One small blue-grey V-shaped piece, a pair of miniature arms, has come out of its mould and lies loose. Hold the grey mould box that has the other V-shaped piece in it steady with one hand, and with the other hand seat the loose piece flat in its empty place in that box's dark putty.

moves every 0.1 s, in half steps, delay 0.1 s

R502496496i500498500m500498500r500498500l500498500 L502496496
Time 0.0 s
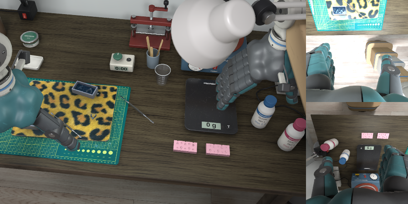C553 R576659379500600499400500509156t500404681i543593684m514593684r486593684l457593684e593620302 L439651336501600500600499492157t500597680i543407683m514407683r486407683l457407683e406614266

Ri500500499m500500499r500500499l500500499
Ri500483505m500483505r500483505l500483505
Ri500482505m500482505r500482505l500482505
Ri500482505m500482505r500482505l500482505
Ri500482504m500482504r500482504l500482504
Ri500482503m500482503r500482503l500482503
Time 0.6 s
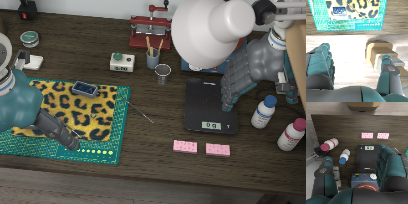C553 R575659379501600499400501509146t500404681i543576688m514576688r486576688l457576688e593620302 L439651336501600500600499492157t500597680i543407683m514407683r486407683l457407683e406614266

Ri500481502m500481502r500481502l500481502
Ri500481501m500481501r500481501l500481501
Ri500481500m500481500r500481500l500481500
Ri500482499m500482499r500482499l500482499
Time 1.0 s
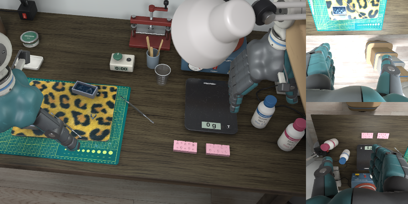C553 R575659379501600499400501509125t500404681i543555691m514555691r486555691l457555691e593620302 L439651336501600500600499492157t500597680i543407683m514407683r486407683l457407683e406614266

Ri500482499m500482499r500482499l500482499
Ri500482498m500482498r500482498l500482498
Ri500482497m500482497r500482497l500482497
Ri500482496m500482496r500482496l500482496
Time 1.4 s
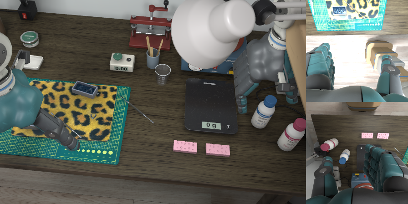C553 R575659379500600499400501509103t500404681i543533690m514533690r486533690l457533690e593620302 L439651336501600500600499492157t500597680i543407683m514407683r486407683l457407683e406614266

Ri500483495m500483495r500483495l500483495
R504494493i500483494m500483494r500483494l500483494
Ri500483494m500483494r500483494l500483494
Ri500484493m500484493r500484493l500484493
